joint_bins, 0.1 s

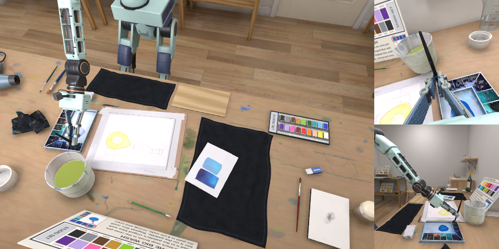R joints 8 57 13 88 0 -16 -13, 799 34 79, 78 10 -61, 12 -99 -1, 8. Torso joints 326. Base. Camera 1142 615 936, -52 -17 -84, -28 96 -2

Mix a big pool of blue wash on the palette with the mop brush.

128 126 128 128 128 130 128 0 128 128 128 128
